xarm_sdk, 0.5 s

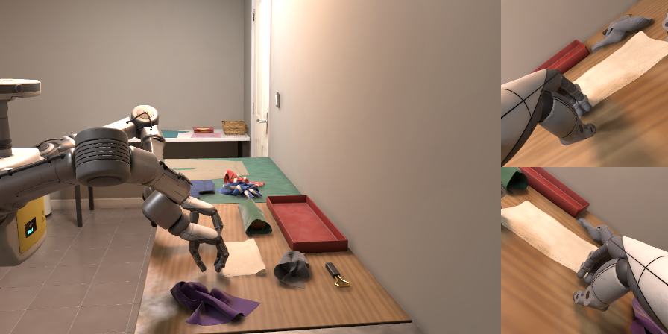R 625 -99 28, 13 8 -99, 99 7 13, 22, tips 15 31 135, 25 70 135, 7 70 135, -11 70 131. L 624 116 26, 13 -8 -99, -99 6 -14, 22, tips 15 -31 134, 25 -70 135, 7 -70 135, -11 -70 132. Base. Camera 601 -1314 571, 11 97 -21, 99 -11 1
right.set_servo_cartesian([625.4, -98.6, 27.6, 172.4, -4.0, 94.5])
right.set_gripper_position(180)
right.move_thumb(15.4, 31.5, 134.6)
right.move_index(25.2, 69.7, 135.2)
right.move_middle(6.6, 69.5, 135.2)
right.move_ring(-11.5, 70.1, 131.4)
left.set_servo_cartesian([623.6, 116.2, 26.2, -172.1, -4.1, -93.9])
left.set_gripper_position(181)
left.move_thumb(15.4, -31.5, 134.1)
left.move_index(25.0, -69.8, 135.0)
left.move_middle(6.6, -69.6, 135.3)
left.move_ring(-11.4, -70.3, 131.6)
base.move(0.0, 0.0, 0.0)

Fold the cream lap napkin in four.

right.set_servo_cartesian([613.0, -98.5, 66.2, 175.2, -4.2, 94.8])
right.set_gripper_position(184)
right.move_thumb(14.9, 31.2, 134.7)
right.move_ring(-11.5, 70.2, 131.3)
left.set_servo_cartesian([611.7, 115.9, 65.2, -174.5, -3.9, -93.7])
left.set_gripper_position(182)
left.move_thumb(15.2, -31.2, 134.3)
left.move_middle(6.6, -69.8, 135.5)
left.move_ring(-11.4, -70.3, 131.5)
base.move(-0.1, -0.1, 0.0)
